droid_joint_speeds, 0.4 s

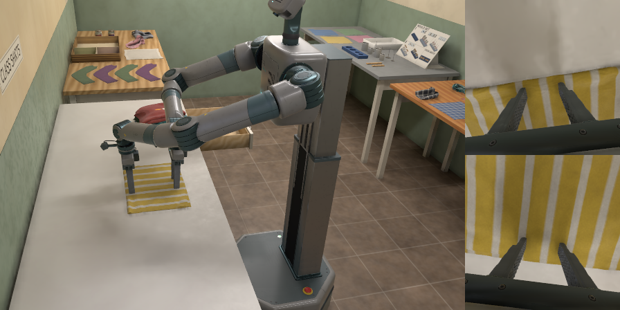R joints 67 21 -99 106 62 -80 88, 501 -37 795, 4 0 -100, 1 -100 0, 65. L joints 70 1 -92 52 77 -77 -126, 686 -34 795, -3 0 -100, 1 -100 0, 64. Torso joints 775. Base. Camera 679 1534 1805, -23 -84 -49, -97 24 4

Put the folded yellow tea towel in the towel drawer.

[-0.01, 0.00, 0.00, -0.02, 0.00, 0.01, -0.02, 0.52, -0.01, -0.01, 0.00, -0.02, 0.00, 0.00, -0.01, 0.50, -0.001, 0.000, 0.000, 0.000]
